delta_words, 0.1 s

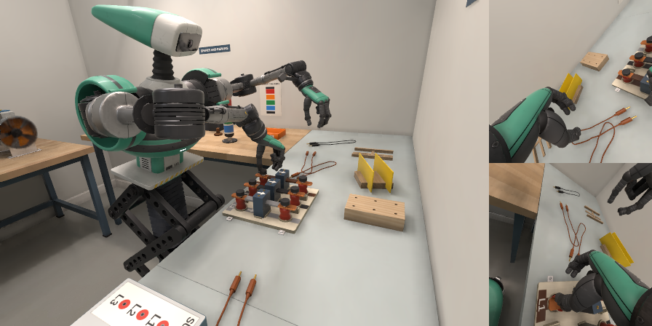R 67 349 852, -5 100 -4, 86 6 51, 42, tips 22 14 125, 23 72 125, 7 72 126, -10 40 66, -22 39 59. L 250 224 962, 0 100 0, -66 0 75, 33, tips 15 -23 124, 24 -71 126, 6 -71 125, -10 -40 66, -21 -39 60. Base. Camera 1216, -2 36 93, 100 6 0

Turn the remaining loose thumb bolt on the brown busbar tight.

R right 9 near 16 tipaway 0 close 11t493512499m500500500r500500500l501500500 L right 1 down 1 tipaway 0 open 1t500500500i500500500m500500500l501500500 B500500500
